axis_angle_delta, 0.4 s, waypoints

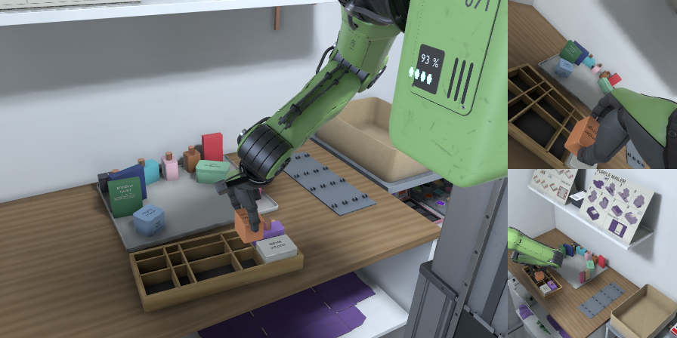R 137 -395 144, -19 -1 -98, 2 -100 1, 50, tips 16 12 125, 20 78 125, 3 77 125, -10 40 67. Base. Camera 450 293 662, -37 -79 -48, -91 42 2

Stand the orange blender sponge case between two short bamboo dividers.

position: 0.1 -0.1 -3.6; gripper: 3.5; thumb: 0.0 0.7 0.0; index: 0.0 -0.4 -0.1; middle: 0.0 -0.3 -0.1; ring: 0.0 0.0 0.0
